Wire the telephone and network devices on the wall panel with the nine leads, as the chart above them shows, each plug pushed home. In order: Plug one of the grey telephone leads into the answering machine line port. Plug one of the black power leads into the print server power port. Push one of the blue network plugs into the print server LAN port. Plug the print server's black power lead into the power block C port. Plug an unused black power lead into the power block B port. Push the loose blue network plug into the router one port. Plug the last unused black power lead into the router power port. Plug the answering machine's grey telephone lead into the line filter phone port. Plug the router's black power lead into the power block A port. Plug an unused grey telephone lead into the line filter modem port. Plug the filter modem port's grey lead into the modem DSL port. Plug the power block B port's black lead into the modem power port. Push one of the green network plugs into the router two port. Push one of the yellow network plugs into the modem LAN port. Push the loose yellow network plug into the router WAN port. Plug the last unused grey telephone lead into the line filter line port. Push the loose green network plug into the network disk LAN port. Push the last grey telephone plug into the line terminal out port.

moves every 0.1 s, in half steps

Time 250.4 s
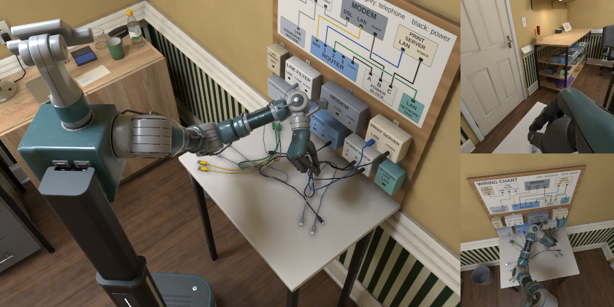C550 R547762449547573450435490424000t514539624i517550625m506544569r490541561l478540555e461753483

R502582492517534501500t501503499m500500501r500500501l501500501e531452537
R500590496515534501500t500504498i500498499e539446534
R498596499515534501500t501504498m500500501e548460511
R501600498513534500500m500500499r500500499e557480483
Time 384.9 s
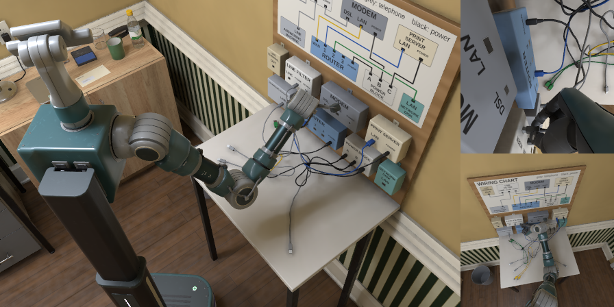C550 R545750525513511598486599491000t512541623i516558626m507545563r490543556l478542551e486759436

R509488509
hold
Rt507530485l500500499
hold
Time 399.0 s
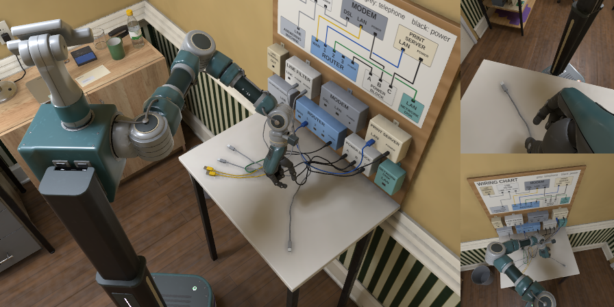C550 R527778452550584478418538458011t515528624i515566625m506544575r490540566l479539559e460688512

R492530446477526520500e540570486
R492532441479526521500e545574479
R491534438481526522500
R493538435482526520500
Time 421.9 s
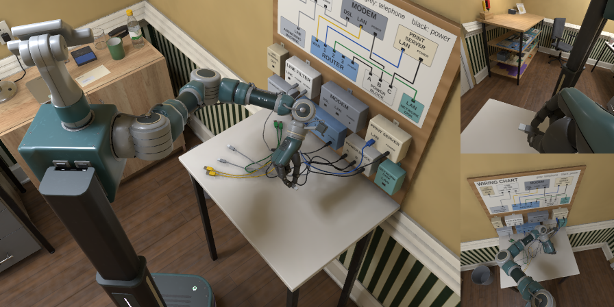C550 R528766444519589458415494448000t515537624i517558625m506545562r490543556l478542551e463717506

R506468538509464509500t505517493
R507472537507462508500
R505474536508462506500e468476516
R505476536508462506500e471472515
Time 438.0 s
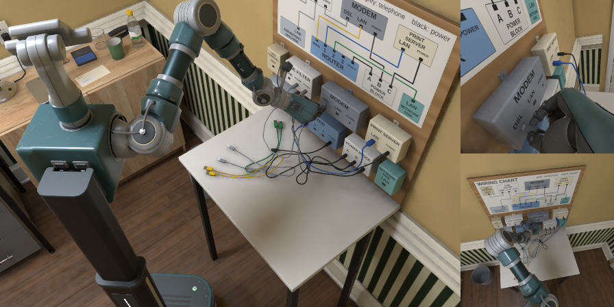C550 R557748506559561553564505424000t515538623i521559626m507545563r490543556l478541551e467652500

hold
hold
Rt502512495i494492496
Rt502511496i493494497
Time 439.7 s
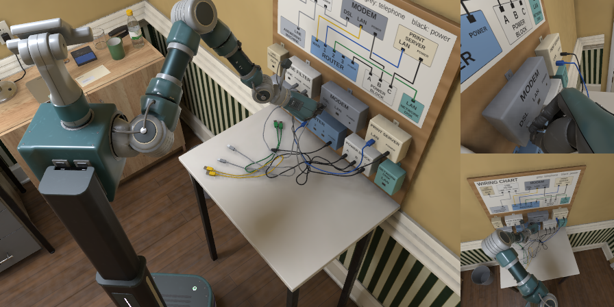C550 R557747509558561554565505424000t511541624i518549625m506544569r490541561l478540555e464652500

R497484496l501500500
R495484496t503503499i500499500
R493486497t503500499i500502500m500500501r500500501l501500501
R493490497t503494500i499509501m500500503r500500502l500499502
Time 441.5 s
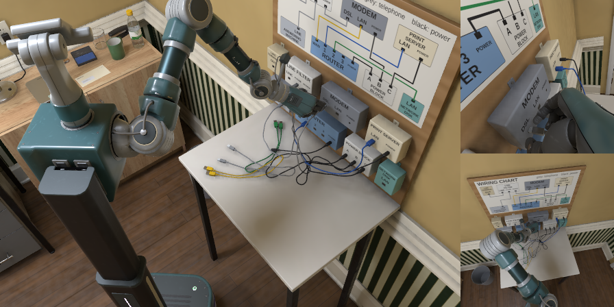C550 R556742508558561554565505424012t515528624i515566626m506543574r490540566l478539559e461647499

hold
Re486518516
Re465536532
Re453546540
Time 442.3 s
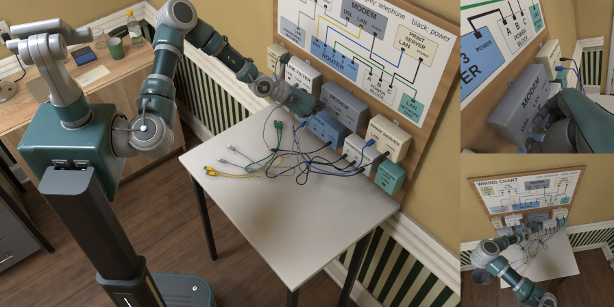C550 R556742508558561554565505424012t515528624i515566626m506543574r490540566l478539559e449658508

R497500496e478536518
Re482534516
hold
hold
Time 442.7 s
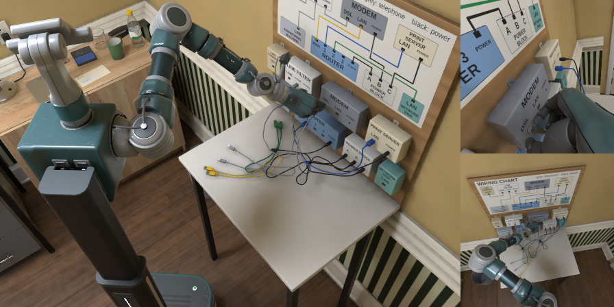C550 R555742508558561554565505424012t515528624i515566626m506543574r490540566l478539559e445664511

hold
R497492496491506509500
R495488497483510518500
R494484499481512522500
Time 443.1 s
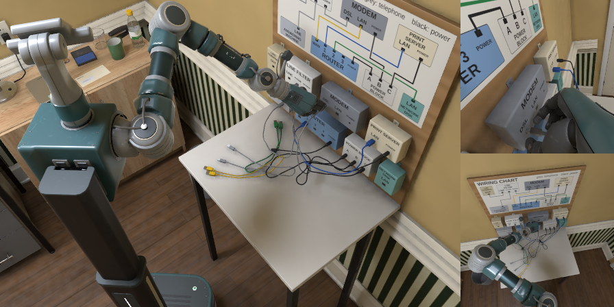C550 R555741508556567548562504422012t514528624i515566626m506543574r490540566l478539559e445662510

R494488499480512524500
R496488498480512524500e503500499
R496488498480512524500e503512504
R496488500480510524500e503522508
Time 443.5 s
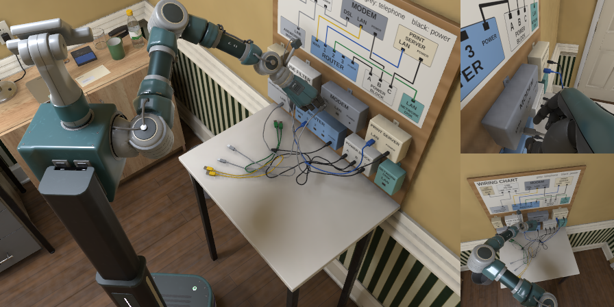C550 R554739507547582533554502416012t514528624i515566626m506543574r490540566l478539559e444660510

R496486500481510522500e507524508
R495492497487506514500
hold
R497498496
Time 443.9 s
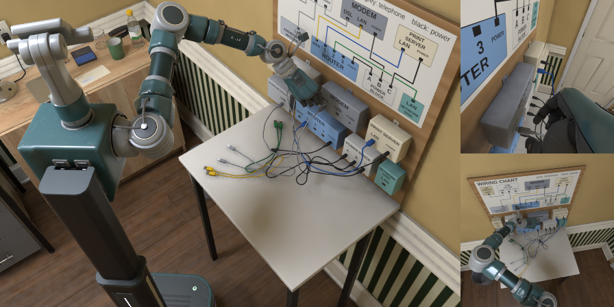C550 R554738507539589522550500413012t514528624i515566626m506543574r490540566l478539559e445663510

hold
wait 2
R498500499
hold
hold
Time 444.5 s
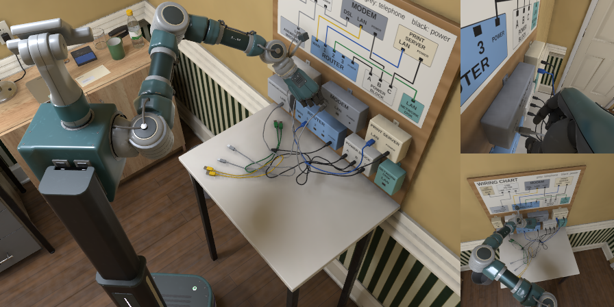C550 R554738507539589523550500414012t514528624i515566626m506543574r490540566l478539559e445663511

hold
Re502516505
Re491540514
Re484560519
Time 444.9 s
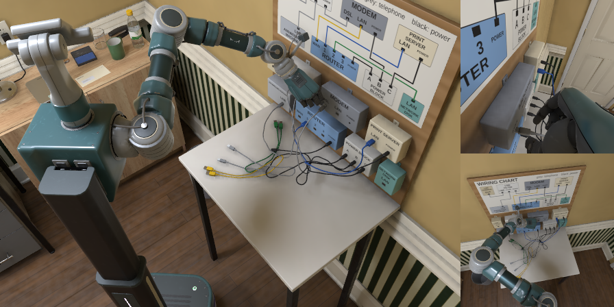C550 R554738507539589523550500413012t514528624i515566626m506543574r490540566l478539559e443666512

R496498498e484572519
Re483578516
R498500495500502500500e490582513
Re491588509
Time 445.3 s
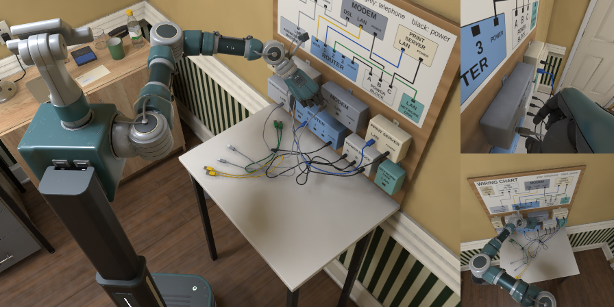C550 R554738507540589522549500413012t514528624i515566626m506543574r490540566l478539559e439681515

R499498497
hold
hold
hold
hold
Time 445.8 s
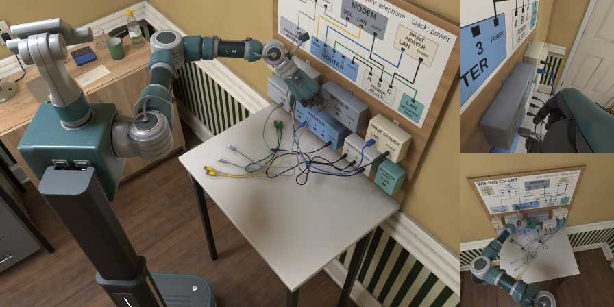C550 R554738507540589522549500413012t514528624i515566626m506543574r490540566l478539559e438688516

hold
R499498497
hold
hold
R497496496
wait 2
R496500498
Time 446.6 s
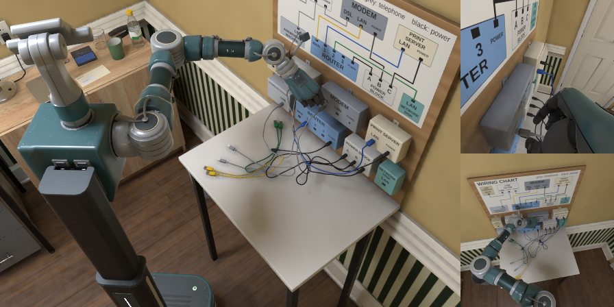C550 R554738507540589522549500413012t514528624i515566626m506543574r490540566l478539559e438687516

hold
hold
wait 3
R485484489t501499501e494478499
R472468480t501503500i500496499m500500499r500500499l501500499e479450497
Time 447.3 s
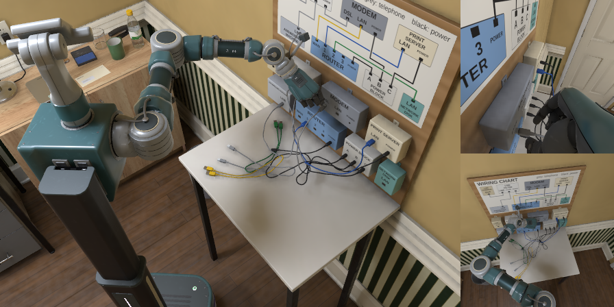C550 R554737506540589522549500413012t515528624i515566626m506543574r490540566l478539559e438686516

R453456469t501500500i499500500m501500500r500499500l501500500e466428493
R437458459m500500501r500499500e453420487
R422470450t500499500m500500501r500500501e446414479
R411486440500500500500i500501500e441414470
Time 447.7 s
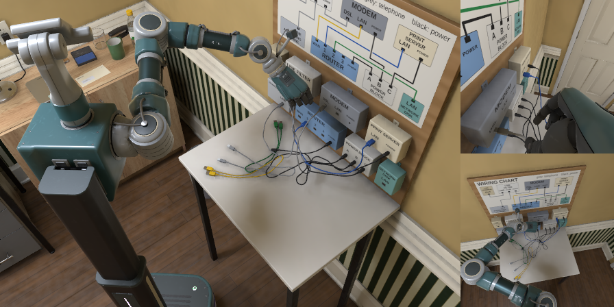C550 R542730499540589523550500413012t515528624i515566626m506543575r490540566l479539559e428669513

R406500436e444420465
R408508437e449428463
R420516445e463444467
R435524456e476462476
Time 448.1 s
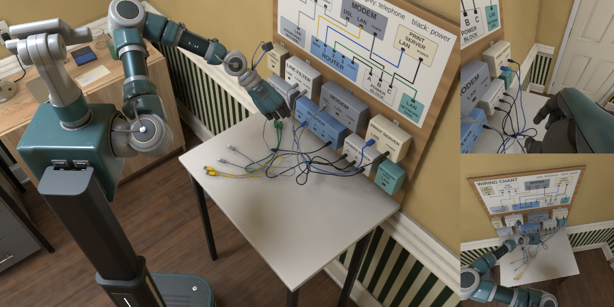C550 R523731486540589523550500413012t515528624i515567626m506543575r490540567l479539559e417653505

R466534478e503484493
R494536495e524500505
R504526500
hold
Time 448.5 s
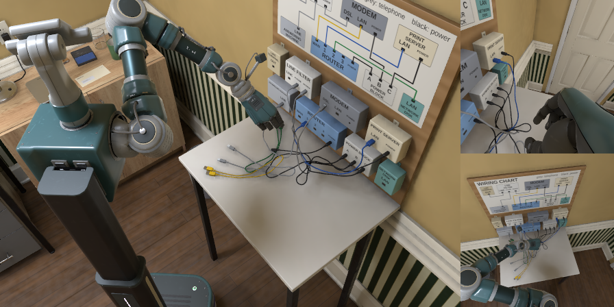C550 R520738484540589522550500413012t515528624i515567626m506543575r490540567l479539559e419651504

hold
R495496497
hold
hold
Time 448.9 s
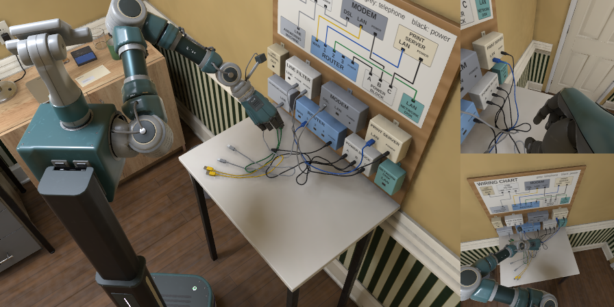C550 R520738484540589522549500413012t515528624i515567626m506543575r490540567l479539559e418651504

R500500500503500499500
R502498501505502498500
R504498502506504496500
R505498504507504494500
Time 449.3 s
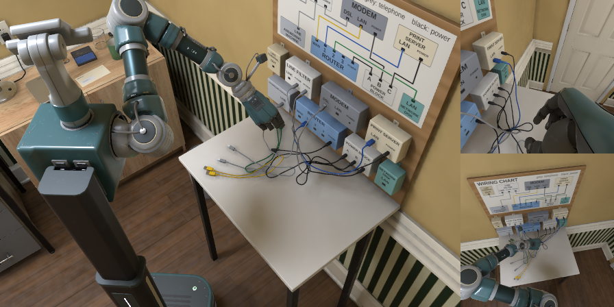C550 R521738484541588524548502412012t515528624i515567626m506543575r490540567l479539559e419651504

R507498508510506494500
R508496511512506493500
R511496510515508492500
R513496510518510491500e508508506
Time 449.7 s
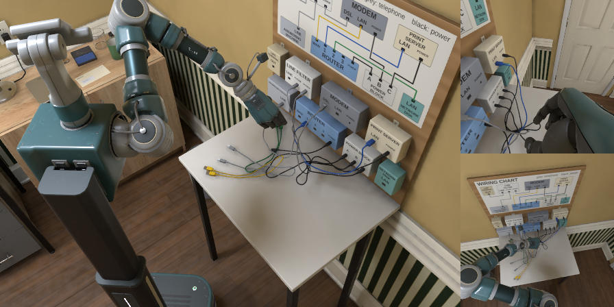C550 R523737487547583529544507411012t515528624i515567626m506543575r490540567l479539559e420651505

R515496509519512489500e507512508
R516494512521512488500e508510506
R518492513524512487500e508508506
R521490512525514485500e510510507
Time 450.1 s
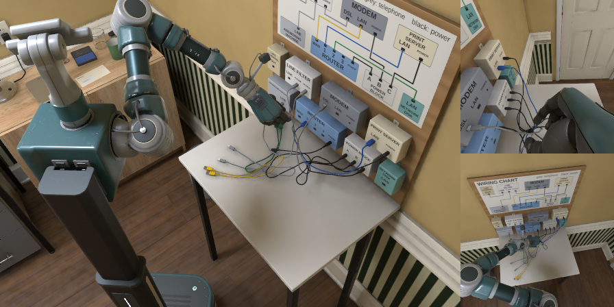C550 R528736490556574537538517409012t515528624i515567626m506543575r490540567l479539559e421653506

R524490511525516485500
R524490509527518484500
R527486508529520481500
R526484506531522481500
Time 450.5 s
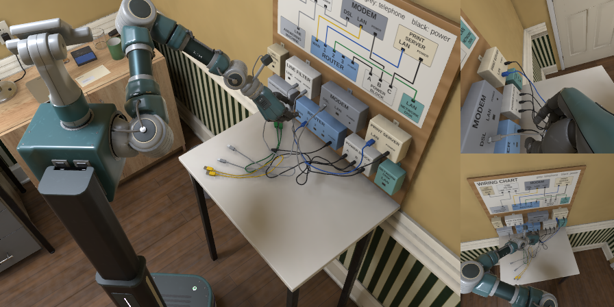C550 R533734493567561541530529409012t515528624i515567626m506543575r490540567l479539559e424654507

R527484504532522480500e511518510
R529482500534524479500
R528482498535526477500
R528480493535528477500
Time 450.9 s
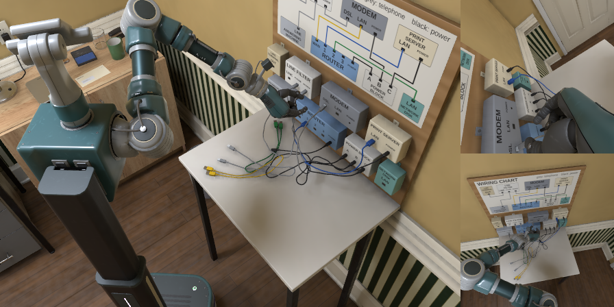C550 R540729494582540541520546414012t515528624i515567626m506543575r490540567l479539559e427656508

R527480489538530476500e512524512
R525480485539532474500e518516509
R524482476539534474500e523512507
R523484471539534474500
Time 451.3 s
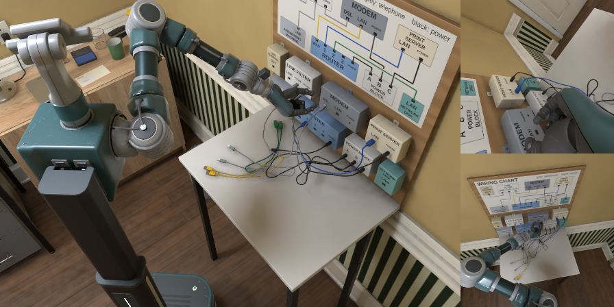C550 R548724491596511526512568427012t515528624i515567626m506543575r490540567l479539559e429660510

R520484467541536473500
R514488465541538473500e524512505
R510492460543540474500e524514505
R505498456543542474500e523518507
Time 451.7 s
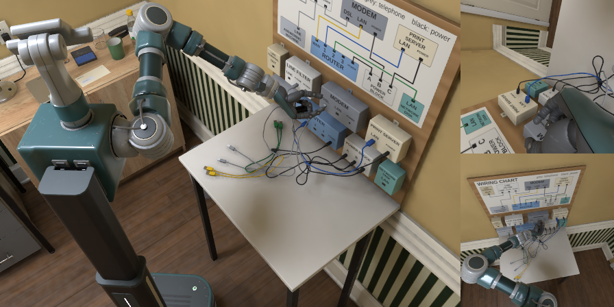C550 R552721483599489499509585448012t515528624i515567626m506543575r490540567l479539559e433664511

R499502455543544474500e523518507
R494508453543546474500e524518505
R490514451546548473500e524518505
R485522451546550473500e526522506
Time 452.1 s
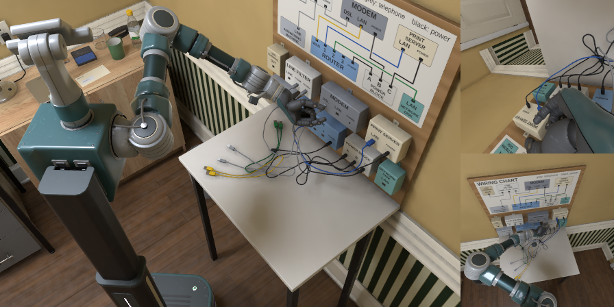C550 R551722472589476461514595474012t515528624i515567626m506543575r490540567l479539559e437667512

R480530453543554474500e528528507
R476536449539558474500e532538506
R469536439526566473500e536554508
R470514428493562477500
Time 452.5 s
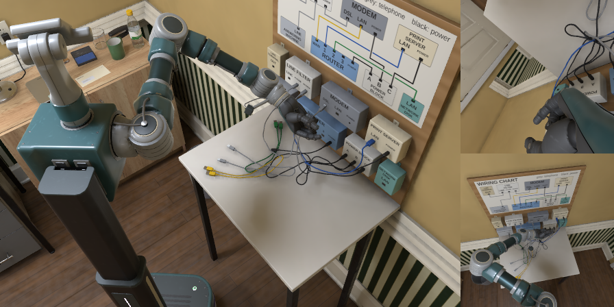C550 R545729460559476423526596491012t515528624i515567626m506543575r490540567l479539559e443675514

R478470430452550484500e537594506
R489418444417536489500e535602501
R498376472392526489500e534606494
R501354507380520488500e530608488
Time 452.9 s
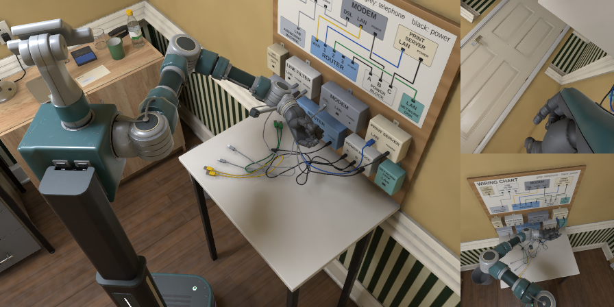C550 R542713449533433434526574438012t515528624i515567626m506543575r490540567l479539559e449695514

R501350540374520485500e534608479
R497358567372524482500e541610469
R490368588367532477500e552612456
R482388604362542468500e560614442
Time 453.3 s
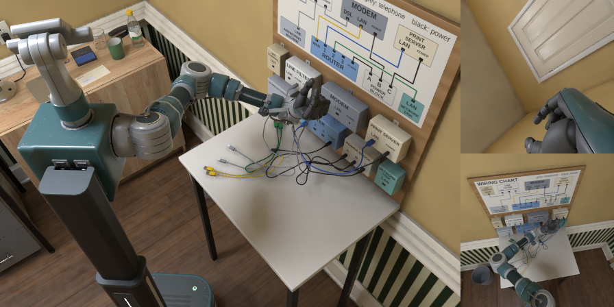C550 R541683465516402509515493401012t515528624i515567626m506543575r490540567l479539559e457716509

R476414608364552460500e573610426
R473444600371558450500e579600411
R471466581380560439500
R470482559391554431500
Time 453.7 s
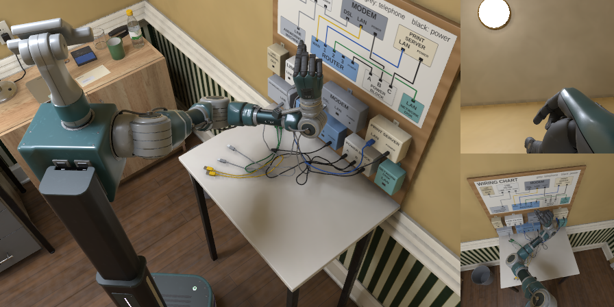C550 R535672489507443582465422448012t515528624i515567626m506543575r490540567l479539559e472736492

R470490536401546429500e602548373
R467490518412536430500e602526369
R462486506421528432500e599502370
R456484504429520435500e592480375
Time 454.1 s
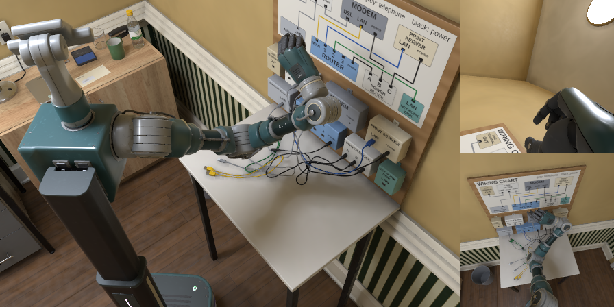C550 R529672495517498599422439512012t515528624i515567626m506543575r490540567l479539559e492743466

R450490507431514439500e582462382
R448498513432510442500e574446389
R448510516433508444500e566436398
R450520516433504444500e558424410
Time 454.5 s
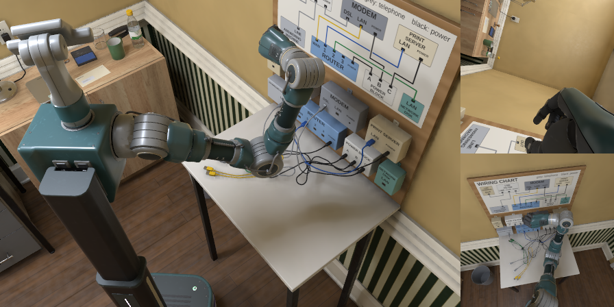C550 R521673497530532590408483536012t515528624i515567626m506543575r490540567l479539559e508733443

R452530517433502444500e549414424
R453538515434500447500e541408436
R456544514436498448500e533404449
R461548513436496448500e527400462
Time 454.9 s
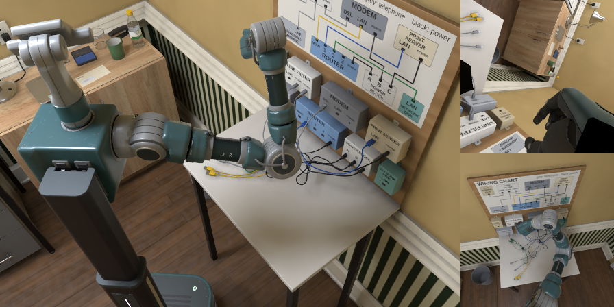C550 R512683500551556565415543530012t515528624i515567626m506543575r490540567l479539559e517713429

R466550511439492447500e519400478
R471550511442484449500
R478548514447476448500
R485548517450470447500
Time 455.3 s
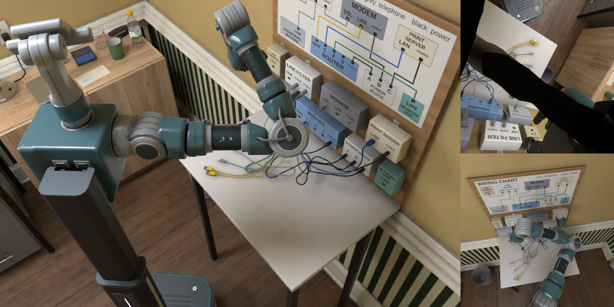C550 R508693501567558548434575501012t515528624i515567626m506543575r490540567l479539559e520691426

R493546519455464450500
R500542520459458456500e492430512
R506538516460458463500e489434508
R512532512463460467500e489442506
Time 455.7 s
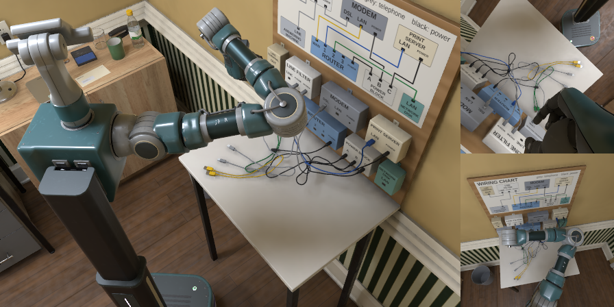C550 R508703506572548550473586456012t515528624i515567626m506543575r490540567l479539559e518673429

R516530508465460470500e488452503
R521528503464462474500e488458501
R521526497465466477500e487458500
R523526493465468477500e485458499
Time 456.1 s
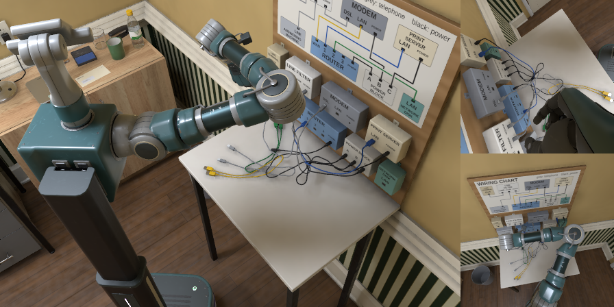C550 R512709507568548556501575434012t515528624i515567626m506543575r490540567l479539559e515662430

R525522490466470479500e484460497
R527520486465472481500e484462497
R528516482466476482500e484462497
R528514478467478485500e482464496
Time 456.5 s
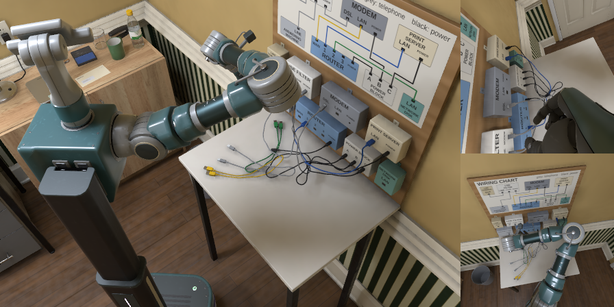C550 R518714505563553557527554420012t515528624i515567626m506543575r490540567l479539559e511653430

R527512475469480486500e483468494
R525512474470482488500e483470494
R525510474472484489500e484472497
R524506474474486490500e484474497
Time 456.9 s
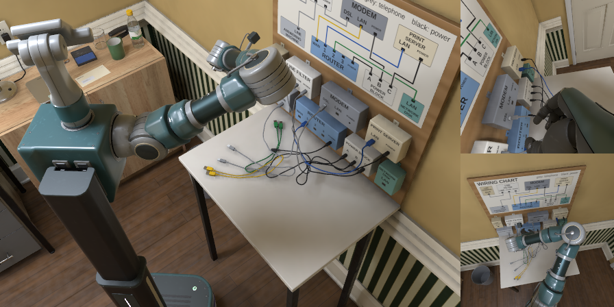C550 R524717501560559554543533416012t515528624i515567626m506543575r490540567l479539559e508646429

R523504475476488491500e484476497
R520502476477490493500e486480498
R518502475478492494500e488482497
R516500476481492493500e488484497
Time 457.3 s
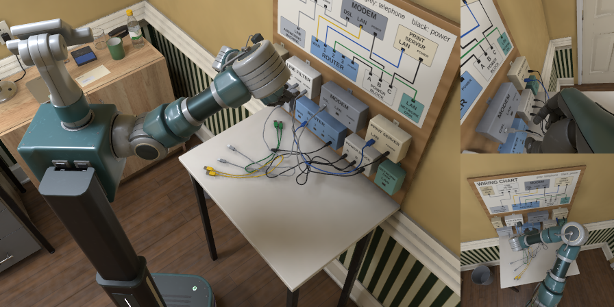C550 R530719495559566547552513416012t515528624i515567626m506543575r490540567l479539559e504641429

R512502479485492495500e488486497
R510500483486494496500
R508500484488496497500
R506498487490498498500
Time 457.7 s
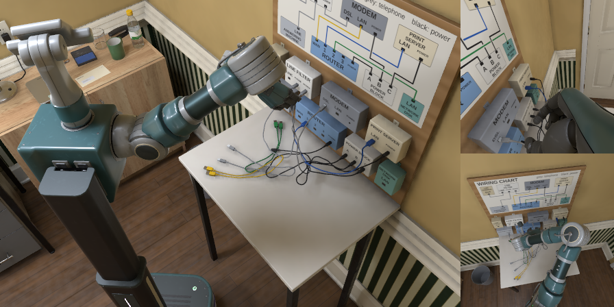C550 R533719491559568543557503418012t515528624i515567626m506543575r490540567l479539559e502639428

R502498490494498499500
R501498494
hold
hold
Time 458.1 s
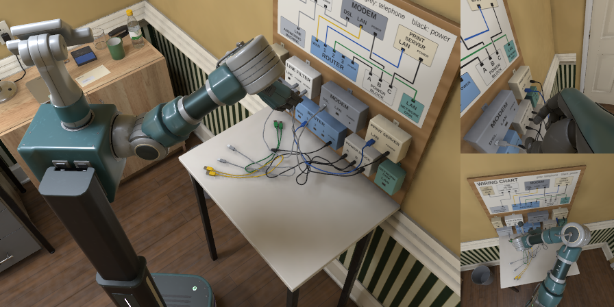C550 R534719490559570541557500418012t515528624i515567626m506543575r490540567l479539559e502638428

hold
R505512503499500497500i500499500
R514528507500498496500t500505499i501495499m500500498r500500498l500500499
R524544514500494491500t500501500i500499500m500500499r500500499l500500501
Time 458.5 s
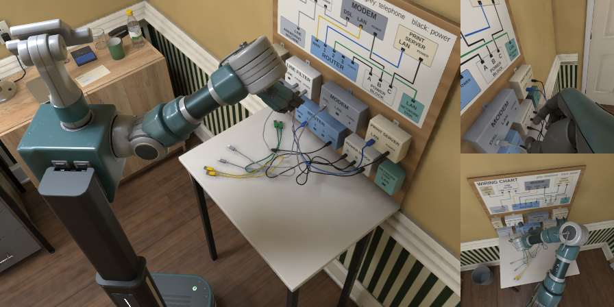C550 R536723491560568542558499419009t515530624i516564625m506543574r490540566l479539559e503640430

R533552520500492487500t500503500i500498500l500499500
R538562522501492483500t500505499i500496499m500500497r500501498l500500498
R540566523502490481500t499500500i500499500m500500501r500500501l500500499
R537562524501492483500t500498501i500502501l500500501
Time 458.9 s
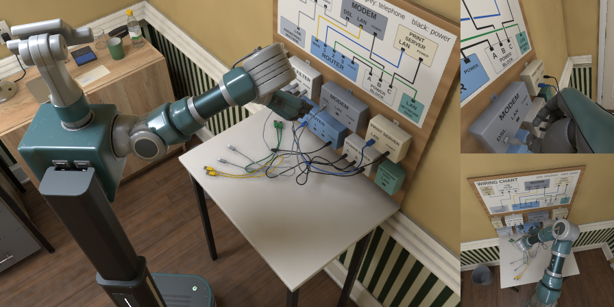C550 R544734496564562546562493422004t515533623i516562625m506543572r490540564l479539558e510651439

R534550521501494487500t500496501
R529536518i499502500
R520524514
R509512509
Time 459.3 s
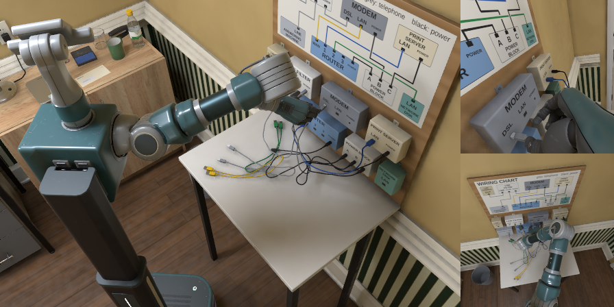C550 R551743501566558547564490424010t515530624i515565626m506543574r490540566l479539560e513660443

Ri500501500
hold
hold
hold
R505506503500500504500
